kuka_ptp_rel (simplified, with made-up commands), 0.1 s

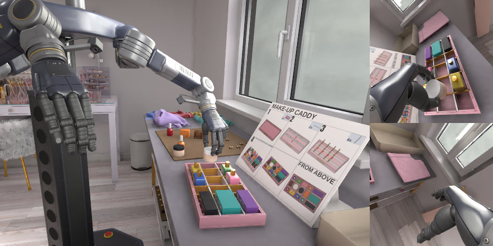R joints 81 69 -66 127 54 -100 49, 401 -332 1013, 0 0 -100, 94 -34 0, 96, tips 15 -12 123, 21 106 124, 4 106 125, -13 107 122, -28 104 102. L joints -43 91 116 101 -48 -75 -112, 488 153 853, -1 0 -100, -77 63 1, 43, tips 15 -18 124, 24 -76 126, 6 -76 126, -10 -43 57, -21 -41 52. Torso joints 558. Base. Camera 762 -610 1143, -43 87 -24, 89 45 2

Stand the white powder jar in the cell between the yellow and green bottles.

R: PTP_REL {A1 -0.05, A2 0.10, A3 0.13, A4 0.00, A5 0.13, A6 -0.08, A7 0.03}
L: PTP_REL {A1 -0.26, A2 -0.27, A3 0.10, A4 -0.96, A5 0.29, A6 0.58, A7 0.25}
L: GRIP(28.5)
L: SET_thumb({thumb_x 0.2, thumb_y 2.3, thumb_z 1.0})
L: SET_little({little_x -0.3, little_y 0.2, little_z -0.9})
